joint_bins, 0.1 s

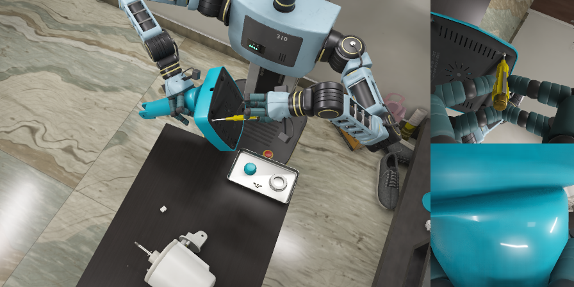R joints 119 66 -107 123 -69 38 -130, 477 -85 146, 40 70 -59, 89 -14 43, 18, tips 19 -20 108, 19 15 111, -19 14 128, -19 -10 107. L joints 82 43 -41 103 -72 77 12, 474 54 287, 22 -83 -52, 51 -35 78, 6, tips 19 10 107, 19 -12 107, -19 -5 108, -19 5 108. Torso joints 450. Camera 1023 210 1157, -44 -17 -88, -46 89 5

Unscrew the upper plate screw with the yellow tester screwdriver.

128 128 128 128 128 128 128 9 128 128 128 128 128 128 128 128 128 128 128 127 128 128 128 128 128 128 128 0 128 128 128 128 128 128 128 128 128 128 128 128 128
